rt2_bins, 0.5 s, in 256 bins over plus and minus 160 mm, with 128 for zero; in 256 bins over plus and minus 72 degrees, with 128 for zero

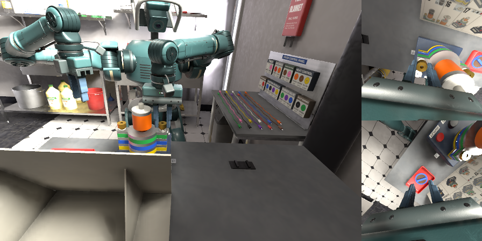R 370 -302 1060, 0 0 -100, 78 63 0, 34. L 495 -64 998, 0 -1 -100, -29 -96 1, 25. Base. Camera 969 -168 1253, -84 29 -45, 31 95 5

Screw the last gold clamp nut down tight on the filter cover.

0 128 128 128 128 128 128 177 128 128 128 128 128 128 161 128 128 128
